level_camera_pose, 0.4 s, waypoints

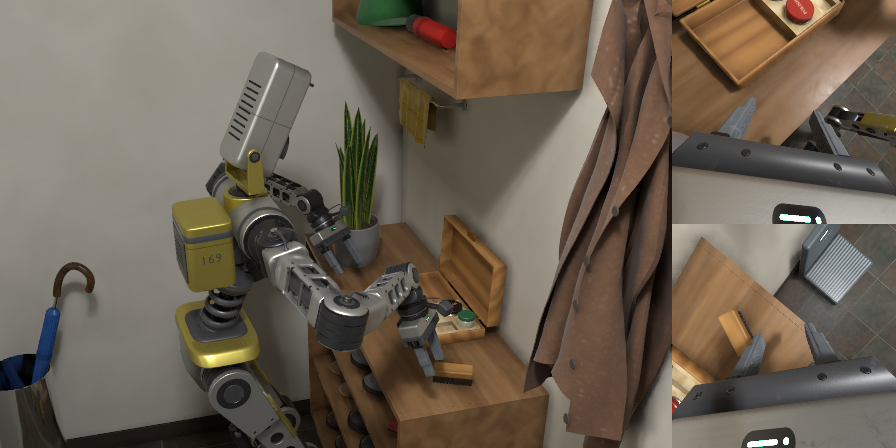R 203 942 1345, 35 92 -16, -41 0 -91, 56. L 24 959 1845, 52 76 -39, -63 4 -77, 75. Base. Camera 1054, 0 41 91, 100 1 0
R551736586535592484459500409056 L506740711552576461437504423075 B500500500

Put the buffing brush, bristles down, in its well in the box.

R552736588535592484459500409066
